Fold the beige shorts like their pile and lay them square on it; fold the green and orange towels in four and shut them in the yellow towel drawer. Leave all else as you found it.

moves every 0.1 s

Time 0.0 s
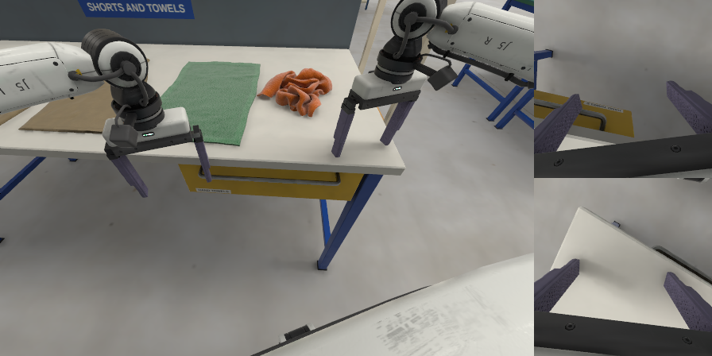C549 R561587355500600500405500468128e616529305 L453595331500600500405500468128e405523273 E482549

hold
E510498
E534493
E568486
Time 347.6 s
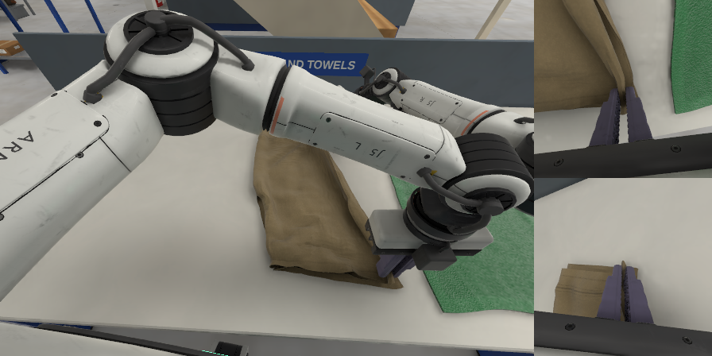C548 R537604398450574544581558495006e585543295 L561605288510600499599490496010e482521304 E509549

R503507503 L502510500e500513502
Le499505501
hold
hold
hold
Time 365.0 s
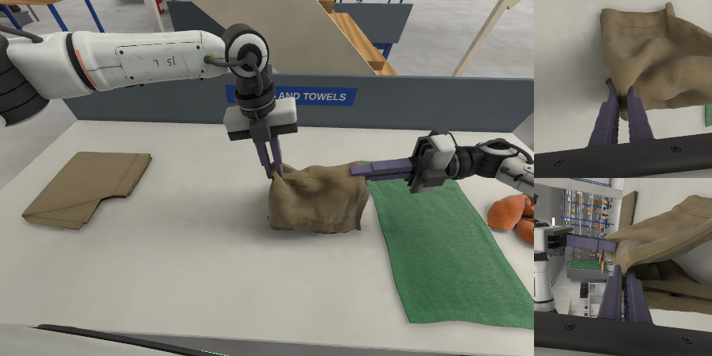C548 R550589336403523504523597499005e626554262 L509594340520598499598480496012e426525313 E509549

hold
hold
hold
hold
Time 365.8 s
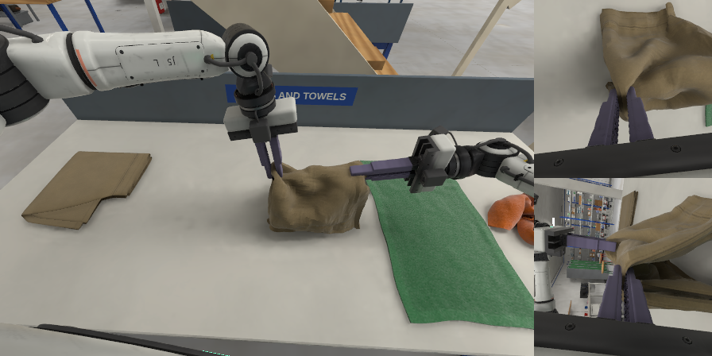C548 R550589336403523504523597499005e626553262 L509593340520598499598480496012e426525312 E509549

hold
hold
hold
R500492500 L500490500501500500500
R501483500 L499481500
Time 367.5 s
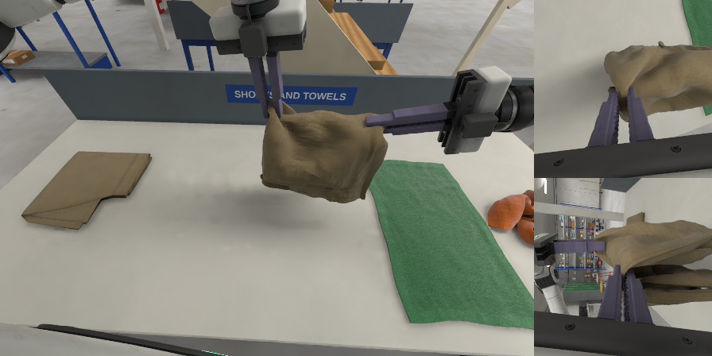C548 R549557339406529520528595490005e633539254 L507558350515598511596488476012e431508310 E509549

R495484507497512496500 L499480524511512503500
R494487508496512495500 L499484527512513504500
R493492509496513495500 L500490528512513504500
R493496509496513495500e501482496 L500496527512513504500
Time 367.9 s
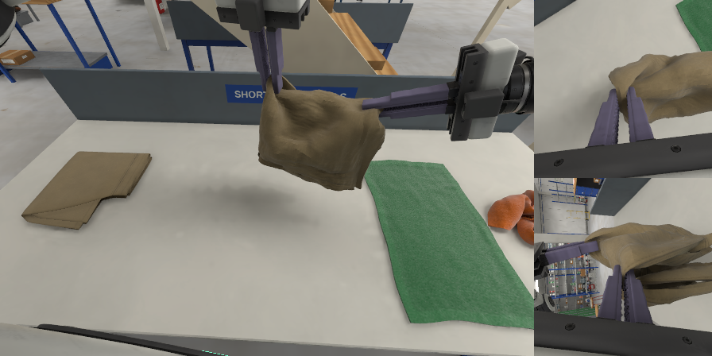C548 R547552343414538534532592479005e635533251 L506551362513596524590499456012e435506309 E509549

R492499509496513496500 L502499527512514503500
R492499509496513495500 L502500526512514503500
R491500510496514495500 L502500526512513504500
R491500510496514495500 L503500526512513504500
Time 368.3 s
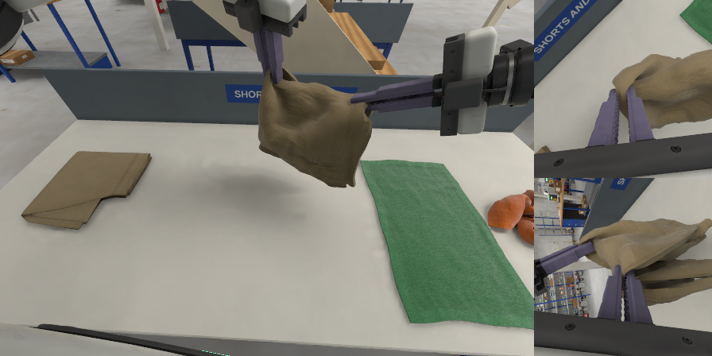C548 R543552347425546548533588467005e634525251 L507551373514592538579513440012e435507310 E509549

R490499510496513495500 L504499525512513504500
R490499510496513496500 L503499524512513503500
R490500510496513496500 L503499523511513503500
R491500510496512496500 L503500522511512503500
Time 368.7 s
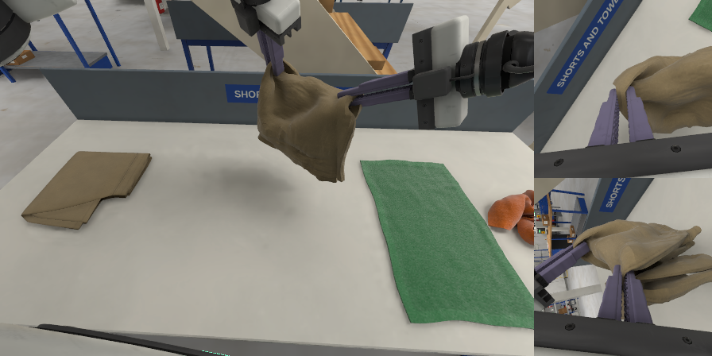C548 R538552351439553558532584456005e629512255 L508551384517585549564528429012e435509310 E509549

R492499510497511496500 L504499521510511503500
R492500509497511496500 L504499519510511503500
R491500509497511496500e477472512 L504499518510511503500
R491499509497511496500 L503500517509510503500
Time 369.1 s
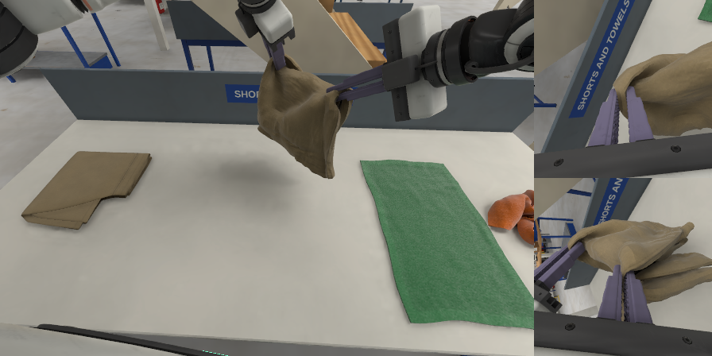C548 R534552355452560565530580448005e621500261 L510550392522578558550542424012e434511311 E509549

R492498509497510497500 L503499516508509502500
R493499509497509497500 L503499514508509502495
R493500508497508497500 L503499514508508502495
R493500507498508498500 L503499513507508502495
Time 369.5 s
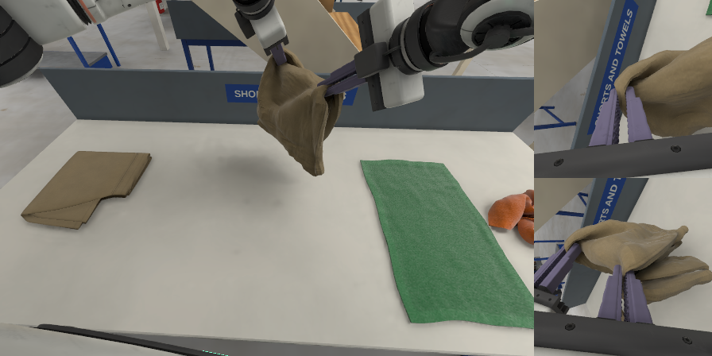C548 R531551359465565568526576441005e611493266 L511550399528572564537553424010e433513312 E509549

R493500507498507498500 L503499512506507502500e499501500
R494499507498507497500 L504499511506507502500
R494499507498507497500 L504499510506507502500
R494499506499506498500 L502500510506506502500
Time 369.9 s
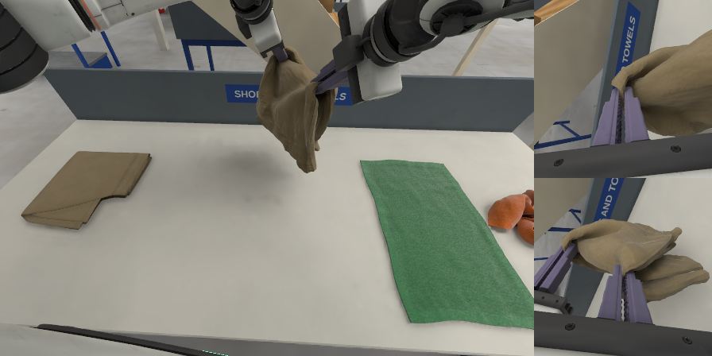C548 R528551363475568569522573436005e603489270 L513550404533567566527560425006e433515312 E509549

R496500504499504499500 L501499506504504501500
L501500502502501500490
hold
hold
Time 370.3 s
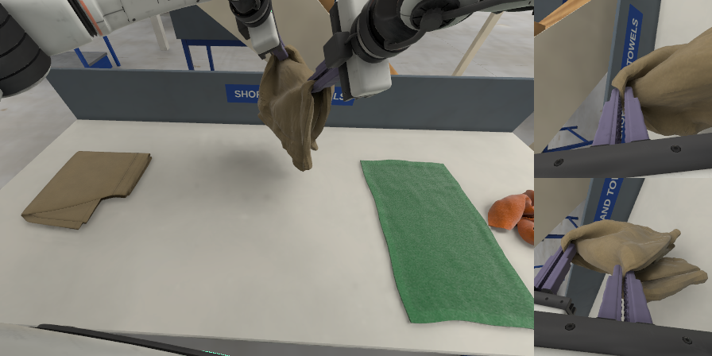C548 R527551364478569569521573435005e600489272 L513551406534565568524563427005e433516312 E509549

L500499499
hold
R500499499
hold
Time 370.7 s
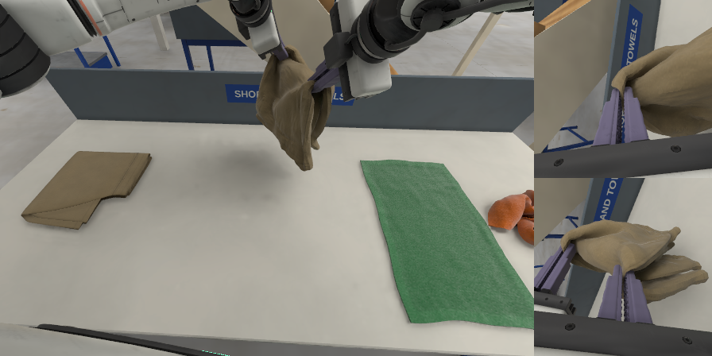C548 R527551364478569569521573434005e600489272 L513550406534565568524563427005e433516312 E509549

hold
hold
hold
hold
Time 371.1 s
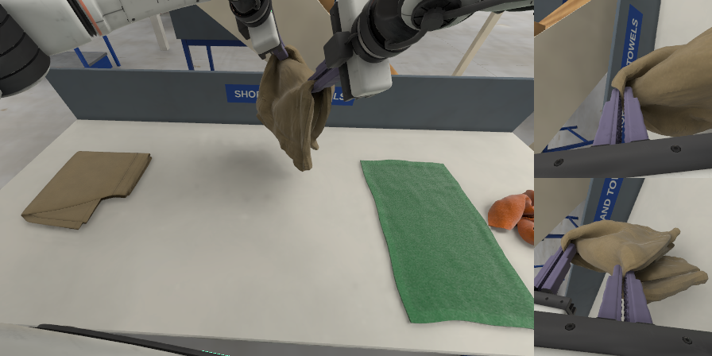C548 R527551364478569569521573435005e600488272 L513550406534565568524563427005e433516312 E509549

L500499501
hold
L500499500
hold
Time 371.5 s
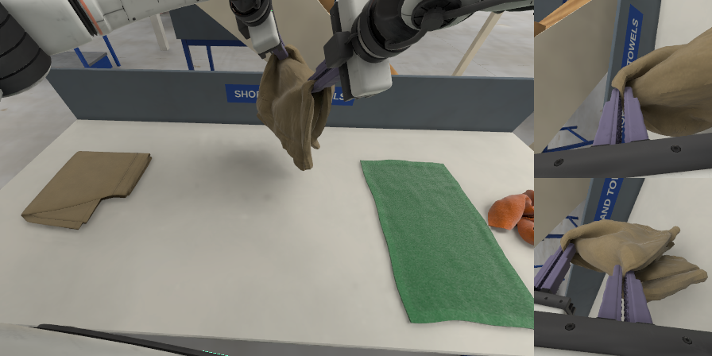C548 R527551364478569569521573435005e600488272 L513550406534565568524563427005e433516312 E509549

hold
hold
hold
hold
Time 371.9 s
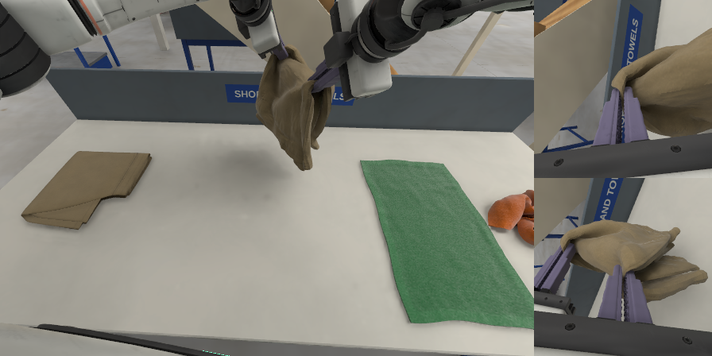C548 R527551364478569569521573435005e600488272 L513550406534565568524563427005e433516312 E509549

hold
hold
hold
hold
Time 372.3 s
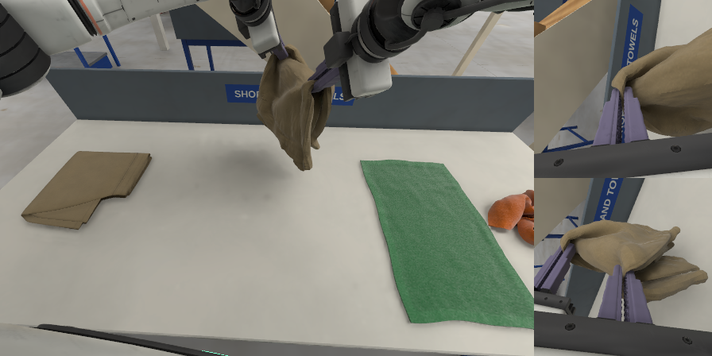C548 R527551364478569569521573435005e600488272 L513550406534565568524563427005e433516312 E509549

hold
hold
B499500502
B497500506
B495500512
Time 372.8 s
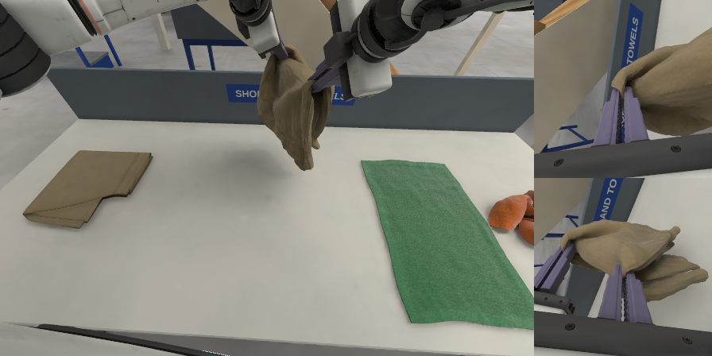C549 R527551364478569569521573434005e600488272 L513550406534565568524563427005e433516312 E509549

B492500519
B489500527
R499499499 B486500533
R498499499 L498499499 B484499539
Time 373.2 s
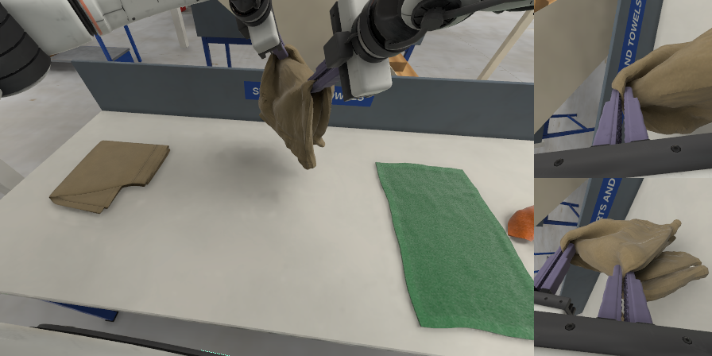C549 R527551364478569569521573434005e600488272 L513550406534565568524563427005e433516312 E509549

B481499545
B479499551
B477499556
L499499500 B475498560
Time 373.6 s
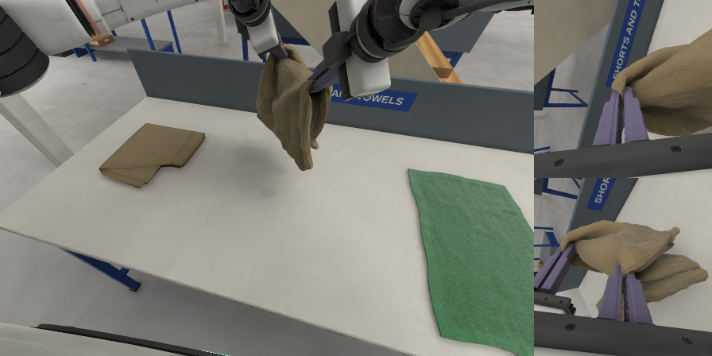C549 R527551364478569569521573434005e600488272 L513550406534565568524563427005e433516312 E509549

B473498565
R500499499 B471498569
B469498573
L499499500 B468498576
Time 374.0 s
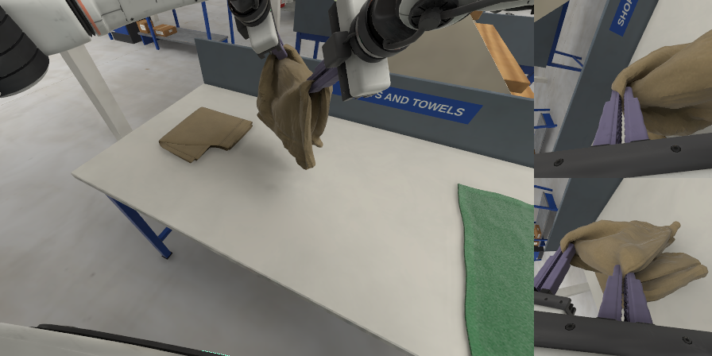C549 R527551364478569569521572434005e600488272 L513550406534565568524563427005e432516312 E509549

R500499499 B467498579
B466498581
B466497583
R500499499 L499499499 B465497584
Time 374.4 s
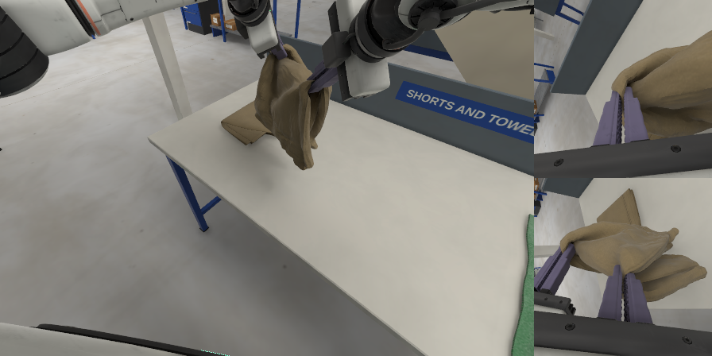C549 R527551364478569569521572434005e600488272 L513550406534565568524563427005e433516312 E509549

B465497584
R500499499501499500500 B465497584
B465497584
L501499500 B466498583
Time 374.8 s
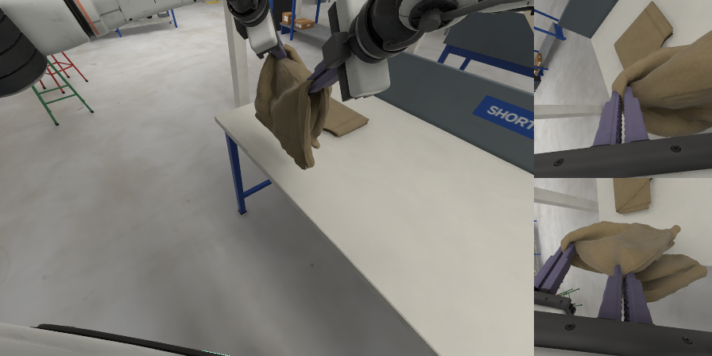C549 R527551364477569569521573435004e600488272 L512550406534565568524563427005e432516312 E509549

R500500499500500500500 B467498581
B467498578
B468498576
R501498499 B469498573
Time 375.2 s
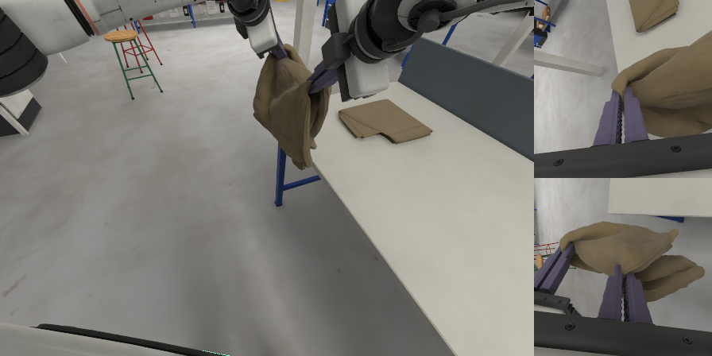C549 R526552364478569569521573435004e600488272 L512550406534565568524563427005e432516312 E509549

B471498569
L501500500 B473498565
R501500500 B475498561
B477499556
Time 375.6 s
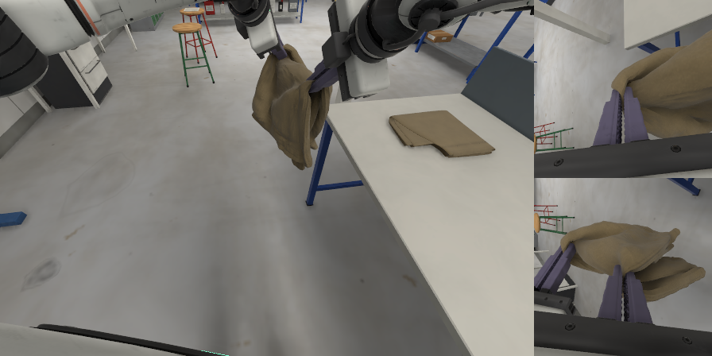C548 R527551364478569569521573435004e600488272 L513550406534565568524563427005e432516312 E509549

B479499550
B481499544
R501500499 L501500500 B484499539
R502499499 L502499500 B487500533
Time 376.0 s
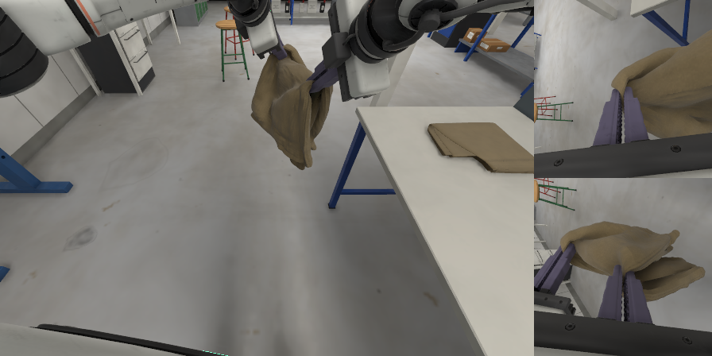C548 R527551364478569569521573435004e600489272 L513550406534565568524564427005e432516312 E509549

B489500526
B492500519
L501500500500500499500 B495500513
R501500500 L502500500 B498500506
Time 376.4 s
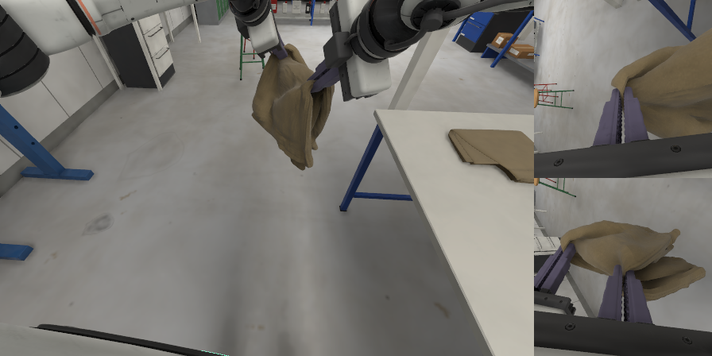C548 R527551364478568569521573435004e600489272 L513550406535565568524563427005e433516312 E509549

B501500501
B506500500
B511500500
B517500500
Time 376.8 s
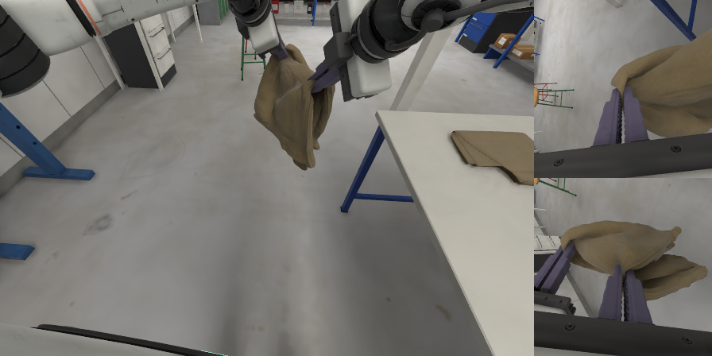C548 R527551364477568569521573435004e600489272 L513550406535565568525563427005e433516313 E509549

B523500500
B528500500
B533500500
L500500501500500500500 B538500500
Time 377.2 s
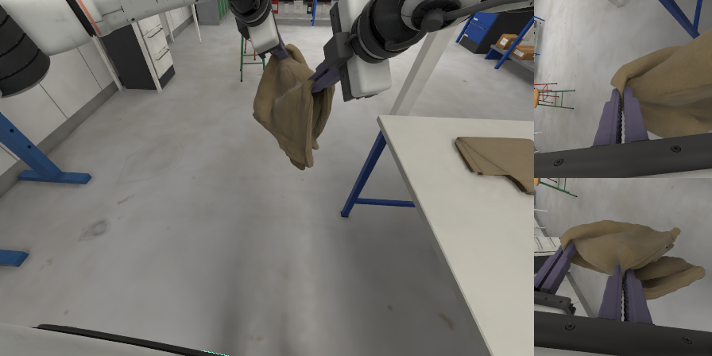C548 R527551364477568569521573435004e600489272 L513550406535565568525563426005e433516312 E509549

B543500501
B547500501
B551500500
B555500500
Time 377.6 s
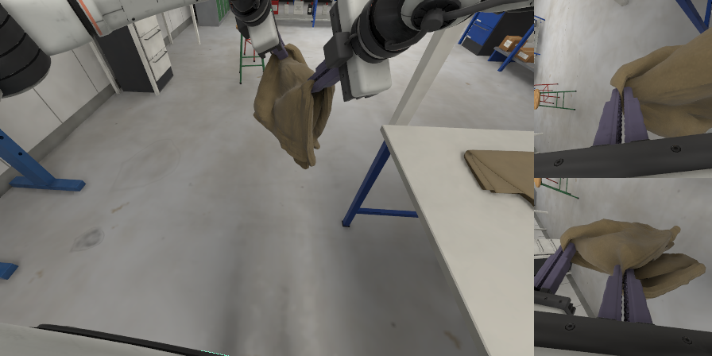C548 R527551364477569569521573435004e600489272 L513550406535565567524563426005e433516312 E509549

B559500500
B562500500
B565500500
B567500500
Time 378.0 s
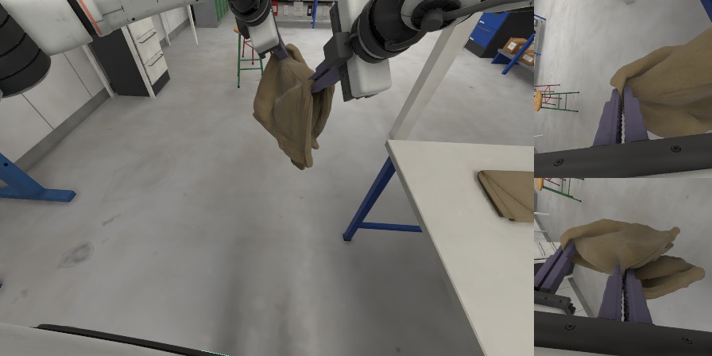C548 R527551364477569569521573435004e600489272 L513550406535565567524563426005e433516312 E509549

B569500500
B571500500
B573500500
B574500501
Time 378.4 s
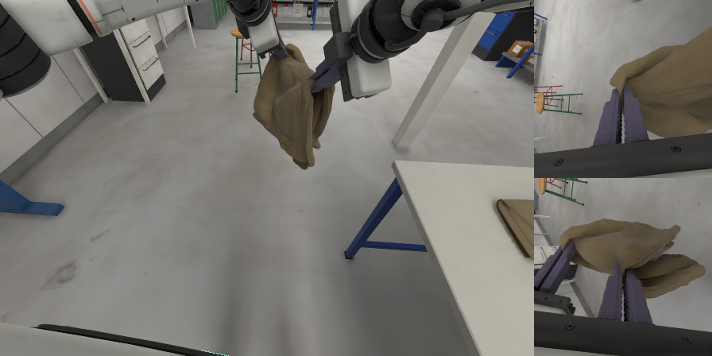C548 R527551364477569569521573435004e600489272 L513550406535565567524563426005e433516312 E509549

B574500501
B574500500
B573500500
B573500500
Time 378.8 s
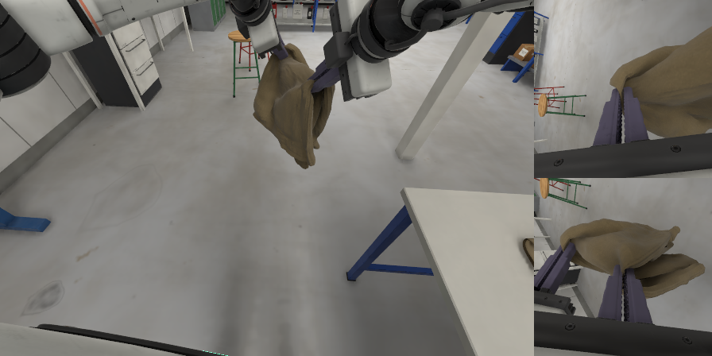C548 R527551364477569569521573435004e600489272 L513550406535565567524563426005e433516312 E509549

B572500500
B570500500
B568500500
B566500500
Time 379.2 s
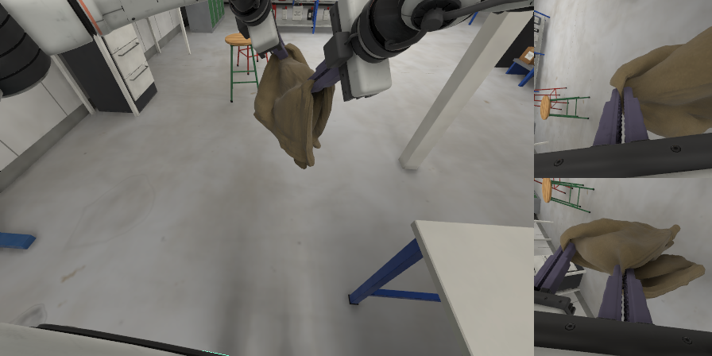C549 R527551364477569569521573435004e600489272 L513550406535565567524563426005e433516312 E509549

B563500500
B560500501
B556500501
B552500500
